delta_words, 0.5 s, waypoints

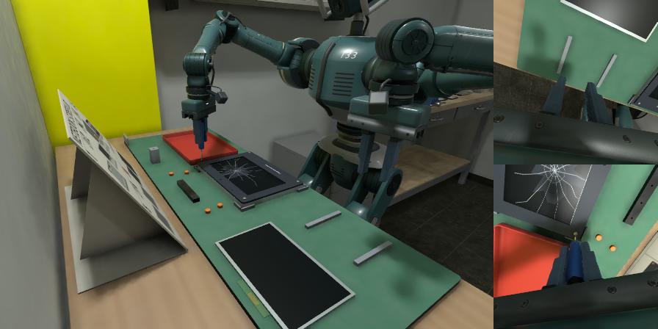R -131 281 804, 0 100 0, -39 0 -92, 17. L 230 211 454, 0 100 0, -65 0 76, 30. Base. Camera 392, 1 41 91, 100 -2 0

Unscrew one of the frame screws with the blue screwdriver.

R left 1 down 5 ccw 52 close 17 L right 0 B500500500
